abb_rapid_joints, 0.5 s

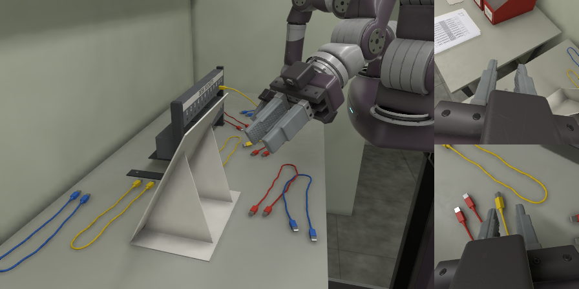R joints 34 50 23 105 -80 -43 4, 445 -267 95, 50 47 -73, 68 -73 -1, 27. L joints 55 0 18 135 -9 -32 4, 320 525 364, 55 64 -53, 76 -65 -1, 29. Torso joints 788. Base. Camera 263 987 563, 24 -88 -41, -97 -26 -1
T_ROB_R: MoveAbsJ [33.9,50.2,22.8,104.8,-80.0,-42.9,4.5], vmax, fine, tool0;
T_ROB_R: g_MoveTo 27.2;
T_ROB_L: MoveAbsJ [54.9,0.2,18.3,135.0,-9.0,-31.6,4.2], vmax, fine, tool0;
T_ROB_L: g_MoveTo 28.7;
Set_torso [788.4];
Set_base [0.0,0.0,0.0];

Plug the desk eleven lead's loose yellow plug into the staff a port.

T_ROB_R: MoveAbsJ [34.5,55.8,23.7,100.6,-83.8,-44.2,0.2], vmax, fine, tool0;
T_ROB_L: MoveAbsJ [54.9,0.2,18.3,135.0,-8.8,-31.6,4.1], vmax, fine, tool0;
